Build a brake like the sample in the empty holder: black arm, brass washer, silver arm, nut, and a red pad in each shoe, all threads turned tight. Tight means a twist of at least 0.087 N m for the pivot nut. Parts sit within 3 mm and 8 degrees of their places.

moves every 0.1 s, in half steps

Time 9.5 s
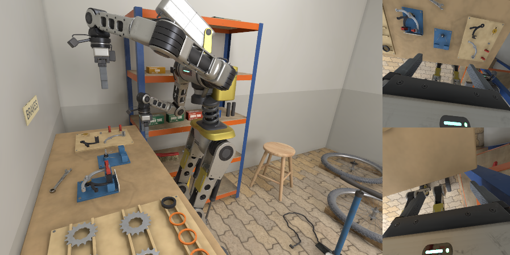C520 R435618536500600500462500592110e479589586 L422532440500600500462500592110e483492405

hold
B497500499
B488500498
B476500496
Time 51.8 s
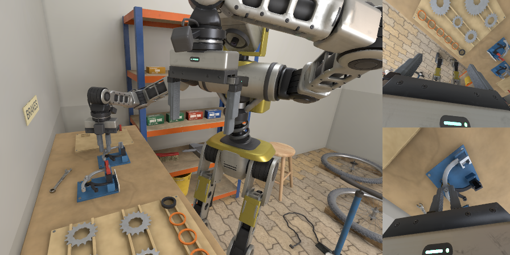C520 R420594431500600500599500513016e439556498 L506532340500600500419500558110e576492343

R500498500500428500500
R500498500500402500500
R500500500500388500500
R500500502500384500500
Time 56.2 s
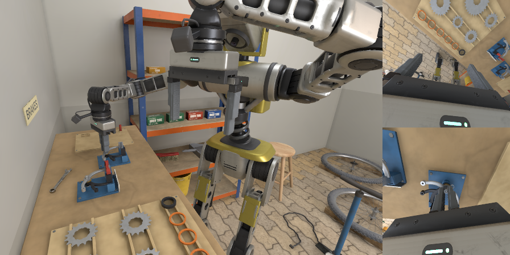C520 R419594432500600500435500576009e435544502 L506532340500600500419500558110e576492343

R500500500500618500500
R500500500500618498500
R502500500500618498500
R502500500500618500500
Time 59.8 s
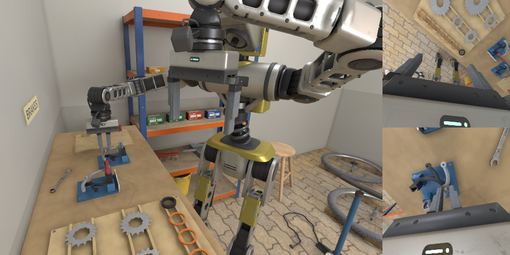C520 R420594432500600500414500450016e434542502 L506532340500600500419500558110e576492343

R500500500500384500500
R500500500500384500500
R500500500500384500500
R500500500500384500500
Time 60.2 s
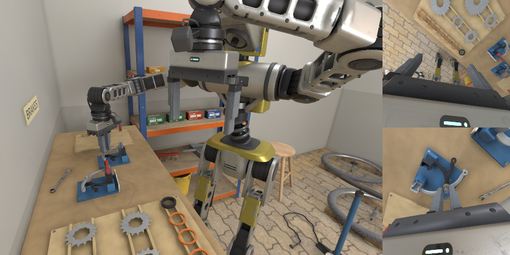C520 R420594432500600501481501402016e434541502 L506532340500600500419500558110e576492343

R500500500500386500500
R500500500500402500500
R500500500500424500484
R500500500498458500500
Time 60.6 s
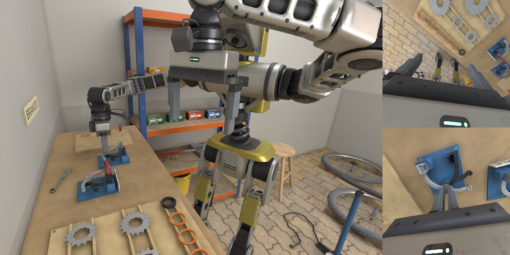C520 R420594432500600501545500410009e433540502 L506532340500600500419500558110e576492343

R500500500500486500500
R500500500500498500500
R500500500500504500500
R500500500500528500500
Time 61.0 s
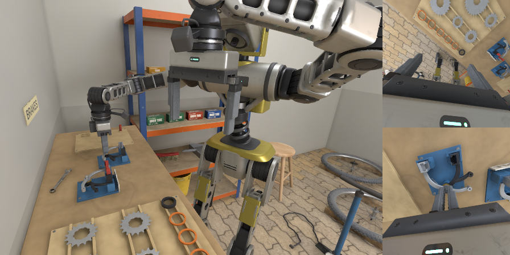C520 R420594432500600500544500410009e433540503 L506532340500600500419500558110e576492343

R500500500500558500500
R500500500500588500500
R500500500500606500500
R500500500500614500500
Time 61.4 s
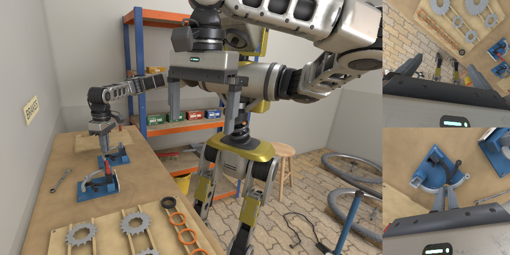C520 R420594432500600500479500402009e434541502 L506532340500600500419500558110e576492343

R500500500500616500500
R500500500500616500500
R500500502502616500500
R500500502500616500500
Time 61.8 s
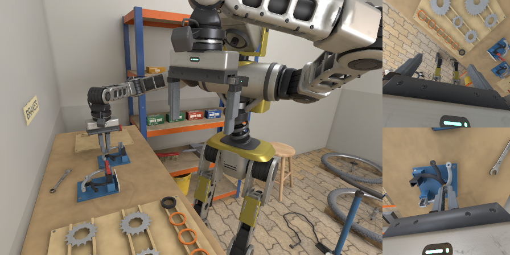C520 R420594432500600500412500452009e434542502 L506532340500600500419500558110e576492343

R500500502500616500500
R500500502500616498500
R500500502500616498500
R500500502502616500500
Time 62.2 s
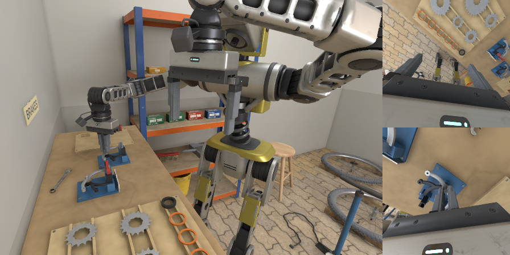C520 R419594432500600500406500535009e435544502 L506532340500600500419500558110e576492343

R500500502500616500500
R500500502500616498500e502504500
R500500500500616498500
R500500500500618500500
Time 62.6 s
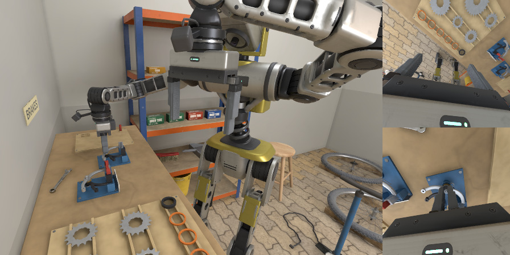C520 R419594432500600500465500594009e435546502 L506532340500600500419500558110e576492343

R502500500500618500500
R502500500500616500500
R502500500500616500500
R502500500500616500500
